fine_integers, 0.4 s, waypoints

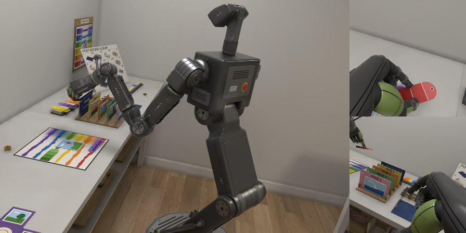R 439 -118 224, -1 57 -82, 64 63 44, 50, tips 15 2 124, 15 91 125, 6 44 74, -10 40 66, -21 39 60. L 495 484 188, 55 -7 -83, -13 -99 0, 11, tips 15 -29 125, 16 -64 126, 7 -45 63, -10 -43 56, -22 -42 51. Base. Camera -864 1232 727, 64 -68 -36, -68 -72 16
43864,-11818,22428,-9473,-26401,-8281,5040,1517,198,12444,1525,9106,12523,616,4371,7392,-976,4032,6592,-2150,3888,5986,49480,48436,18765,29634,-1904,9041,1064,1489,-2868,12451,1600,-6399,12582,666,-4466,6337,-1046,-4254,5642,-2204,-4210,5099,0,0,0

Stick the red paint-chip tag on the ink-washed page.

43837,-11787,22447,-9479,-26405,-8279,5015,1505,273,12466,1518,9194,12577,616,4374,7326,-980,4061,6572,-2132,3890,5995,49457,48493,18736,29643,-1907,9045,0,1579,-3781,12254,1692,-5563,12367,658,-4487,6402,-1065,-4271,5634,-2148,-4164,5127,-8552,6651,806
